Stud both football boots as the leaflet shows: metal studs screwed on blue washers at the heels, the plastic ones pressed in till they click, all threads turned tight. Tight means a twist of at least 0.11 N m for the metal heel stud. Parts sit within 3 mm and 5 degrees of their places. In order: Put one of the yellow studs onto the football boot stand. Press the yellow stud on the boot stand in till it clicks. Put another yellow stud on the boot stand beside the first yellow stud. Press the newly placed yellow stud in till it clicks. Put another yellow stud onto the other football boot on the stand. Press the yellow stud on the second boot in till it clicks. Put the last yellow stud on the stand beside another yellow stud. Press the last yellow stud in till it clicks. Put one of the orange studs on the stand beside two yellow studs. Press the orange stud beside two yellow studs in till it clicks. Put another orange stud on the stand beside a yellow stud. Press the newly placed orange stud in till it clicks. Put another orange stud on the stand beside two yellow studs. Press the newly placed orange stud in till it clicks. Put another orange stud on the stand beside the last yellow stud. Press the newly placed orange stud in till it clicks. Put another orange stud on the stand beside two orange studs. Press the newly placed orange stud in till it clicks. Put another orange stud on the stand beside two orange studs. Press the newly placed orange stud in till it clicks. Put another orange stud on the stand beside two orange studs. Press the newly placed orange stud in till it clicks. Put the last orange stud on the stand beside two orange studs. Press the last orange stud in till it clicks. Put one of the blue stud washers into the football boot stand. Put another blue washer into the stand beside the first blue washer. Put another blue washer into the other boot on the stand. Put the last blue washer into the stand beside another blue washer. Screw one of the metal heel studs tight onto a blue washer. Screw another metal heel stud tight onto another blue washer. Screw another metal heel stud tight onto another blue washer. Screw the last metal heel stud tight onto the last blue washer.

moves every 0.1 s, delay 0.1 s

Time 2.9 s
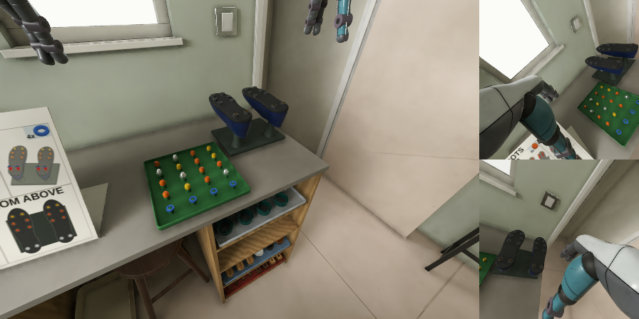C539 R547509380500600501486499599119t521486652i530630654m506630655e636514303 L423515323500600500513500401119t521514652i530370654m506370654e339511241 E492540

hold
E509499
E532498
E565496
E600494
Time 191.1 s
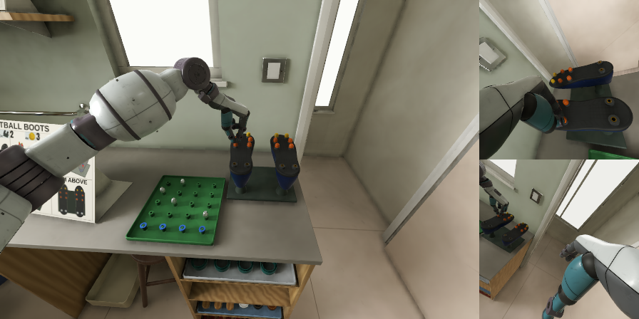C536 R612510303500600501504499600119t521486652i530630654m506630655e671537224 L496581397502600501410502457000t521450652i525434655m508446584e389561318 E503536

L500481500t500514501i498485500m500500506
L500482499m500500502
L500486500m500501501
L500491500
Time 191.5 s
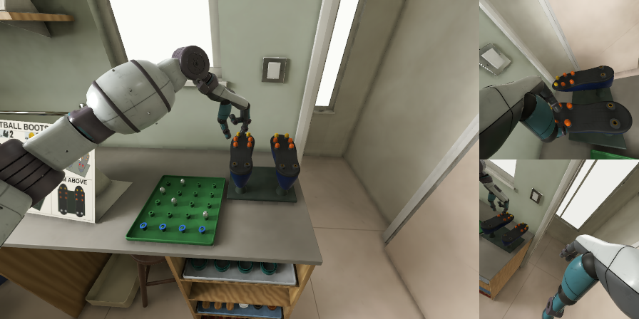C536 R612510303500600501504499600119t521486652i530630654m506630655e671537224 L496574397502600501410502457019t521469653i523415655m508445593e390558319 E503536

L500495501
hold
hold
hold
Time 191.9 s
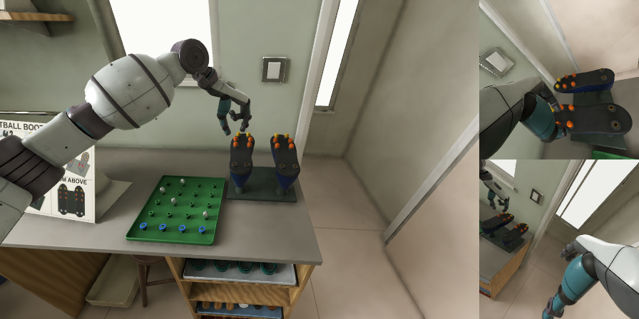C536 R612510303500600501504499600119t521486652i530630654m506630655e671537224 L496571397502600501410502457019t521469653i522414655m508446593e391557319 E503536

Lt500502500i500498500
Lt500511502i499487502
Lt500526502i499472501
Lt500532500i499467499
Lt500532497i500471496
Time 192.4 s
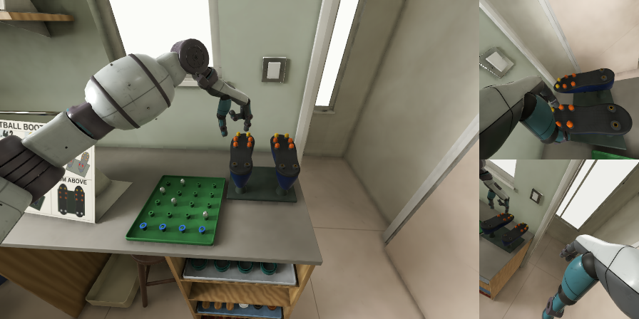C536 R612510303500600501504499600119t521486652i530630654m506630655e671537224 L496571397502600501410502457048t521487656i521393657m508446593e391557319 E503536

Lt500521496
hold
Lt500503499
hold
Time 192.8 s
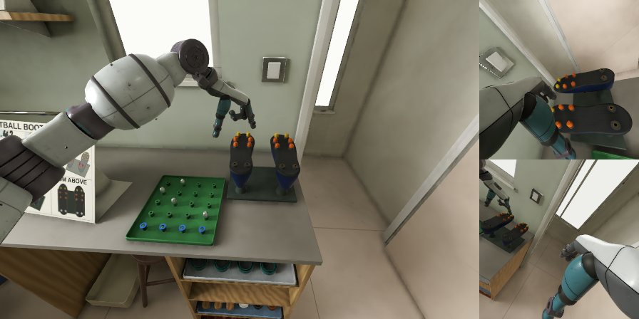C536 R612510303500600501504499600119t521486652i530630654m506630655e671537224 L496571397502600501410502457084t521513652i522371653m508446593e391557319 E503536

L499500496t500492501i500503501
L496500490t500489502i500507502
L493500482t500487501i500510501e484500491
L489501474t500489500i500510500e478500487
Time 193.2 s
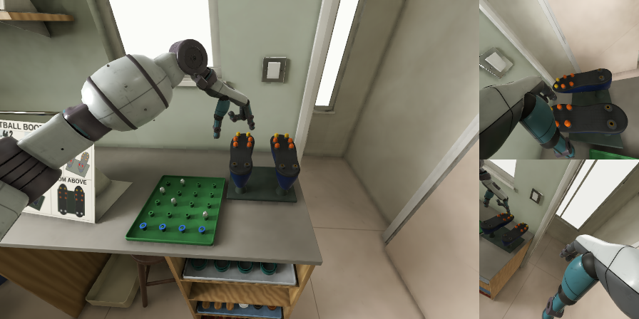C536 R612510303500600501504499600119t521486652i530630654m506630655e671537224 L495571394502600501410502457074t521505653i522376655m508446593e389557318 E503536

L486501464t500490500i500509500
L483501455t500490500i500509500
L481501450t500491498i500510500
L479501448t501490492i500511496
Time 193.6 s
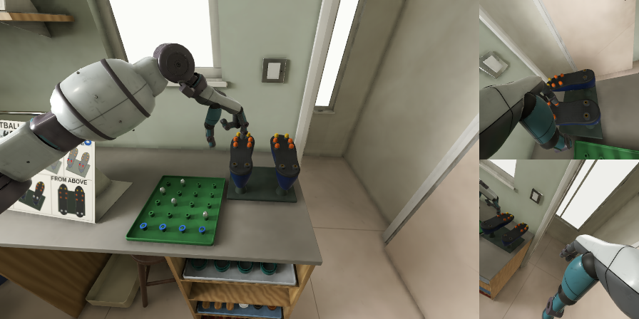C536 R612510303500600501504499600119t521486652i530630654m506630655e671537224 L490572378502600502410502457054t522491653i522390655m508446593e378559311 E503536

L479502448t502489485i501511490e466498472
L480503448t502490482i502510485e467495471
L481509450498500501500t501493488i502509485
L482519453t500494495i502508491
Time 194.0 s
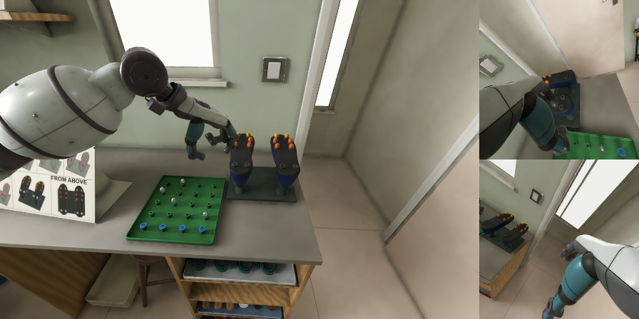C536 R612510303500600501504499600119t521486652i530630654m506630655e671537224 L481573356501600502410502457031t524477636i523405641m508446593e364558299 E503536

L484533460t500494498i501503496
L487543468t500498499i500503499
L490549475i500503500
L492550479t501500500
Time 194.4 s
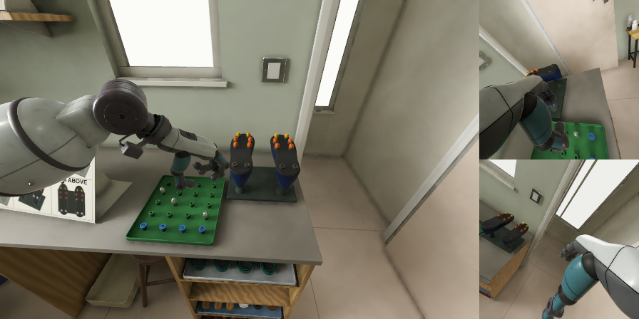C536 R612510303500600501504499600119t521486652i530630654m506630655e671537224 L475587341501600501410501457023t524472633i525411635m508446593e353562286 E503536

L494545482i500501500e488510478
L495536486t501494499i501505498m500500498e491506483
L497528492500500501500t500498500i500501500m500500501
L498522496t500497499i501504499m500500499
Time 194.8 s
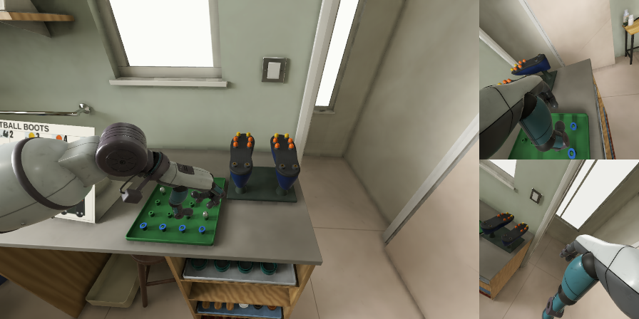C536 R612510303500600501504499600119t521486652i530630654m506630655e671537224 L473603334501600500410501457020t525470633i525414635m508446592e347567276 E503536

L500517499t499501501i499498501m500500501
L500511500
L500507500
Li500499500
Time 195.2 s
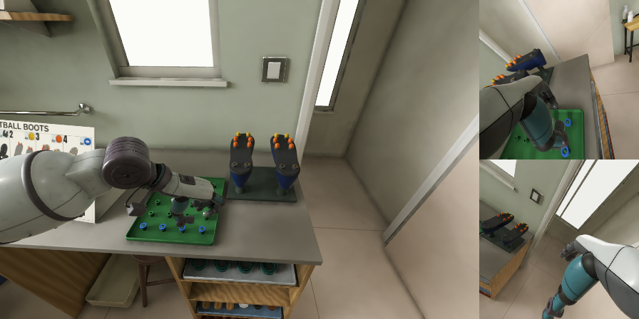C536 R612510303500600501504499600119t521486652i530630654m506630655e671537224 L473610333500600500410500457019t524469633i525415635m508446593e347569274 E503536

hold
hold
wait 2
L500508501t500499500
L500516501t500496499i500504499m500500499
